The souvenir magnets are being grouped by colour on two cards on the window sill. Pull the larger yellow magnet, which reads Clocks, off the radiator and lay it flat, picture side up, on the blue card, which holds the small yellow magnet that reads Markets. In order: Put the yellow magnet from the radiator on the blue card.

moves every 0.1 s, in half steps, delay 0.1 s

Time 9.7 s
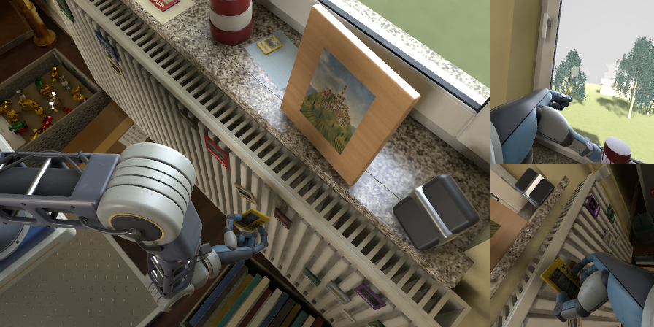C564 R500703322531509595585542469028t514512592i513568592m505538553r492536548e468612300 L429577422591539511497534406081t513510603i518411604m503411605r489410602e323546346

R468434558477482475500
R471436562475482476500
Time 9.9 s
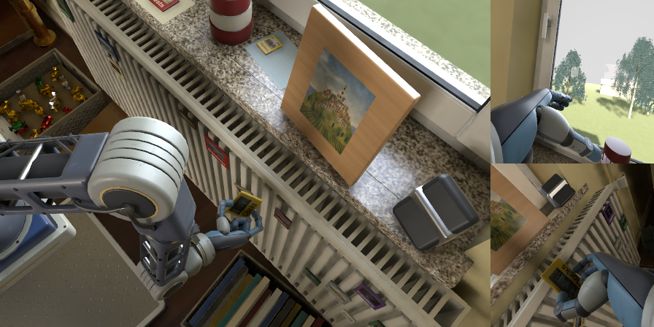C564 R496696328525515596591531471028t514512592i513568592m505538553r492536548e466605305 L429577422591539511497534406081t513510603i518411604m503411605r489410602e323546346

R474438563475484476500
R476442564475484476500
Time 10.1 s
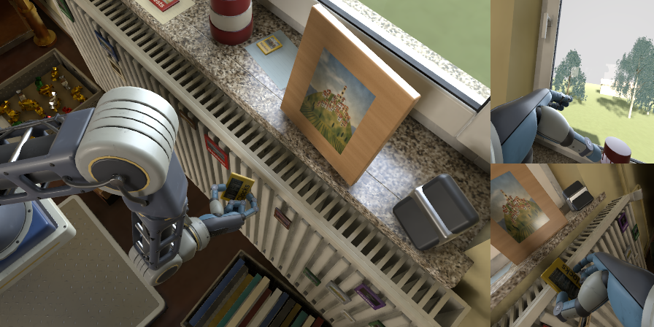C564 R493690335520522595595520475028t514512592i513568592m505538553r492536548e464598311 L429577422591539511497534406081t513510603i518411604m503411605r489410602e323546346

R479444567472484477500
R483446568472484477500
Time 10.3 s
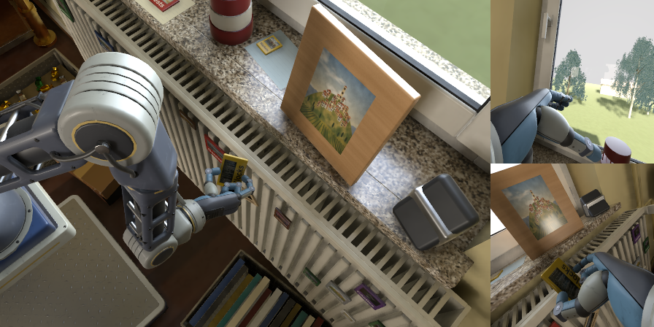C564 R491685340518527594597512478028t514512592i513568592m505538553r492536548e460592318 L429577422591539511497534406081t513510603i518411604m503411605r489410602e323546346

R487452570472484477500
R491456571472486479500
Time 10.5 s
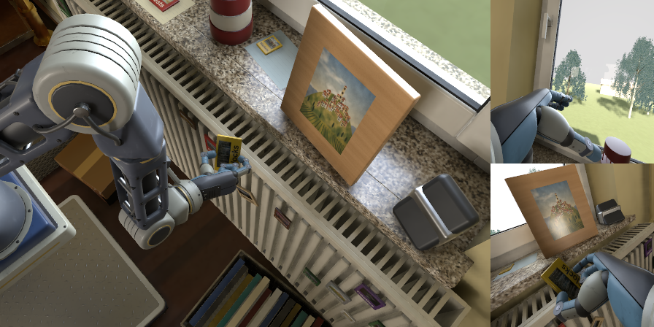C564 R489680347515536592599501483028t514512592i513568592m505538553r492536548e454584324 L429577422591539511497534406081t513510603i518411604m503411605r489410602e323546346

R495458571472486479500
R498460570472486479500
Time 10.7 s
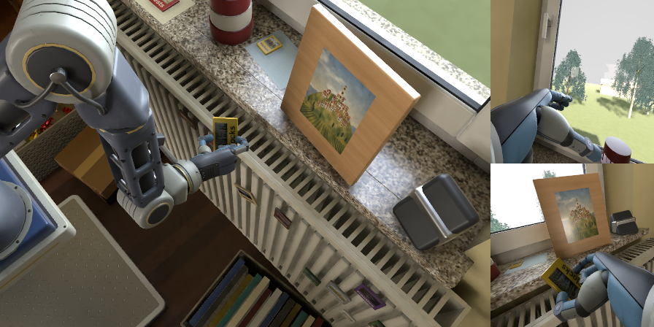C564 R488674357513547588599489491028t514512592i513568592m505538553r492536548e448579330 L429577422591539511497534406081t513510603i518411604m503411605r489410602e323546346

R502466569471486481500
R507470569469488480500
